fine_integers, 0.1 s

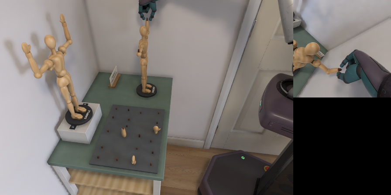R 762 -68 380, 15 -20 -97, 91 40 6, 8, tips 15 30 125, 15 63 125, 7 44 72, -10 41 65, -22 40 58. Camera 218 763 745, 41 -62 -67, -84 -55 -1
76196,-6770,37981,15923,24228,-1264,786,1483,3042,12452,1522,6282,12521,659,4374,7241,-962,4086,6475,-2172,4041,5806

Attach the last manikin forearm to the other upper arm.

76146,-6767,38190,15941,24215,-1263,826,1480,3054,12452,1497,6275,12514,658,4376,7411,-963,3986,6570,-2172,3945,5881
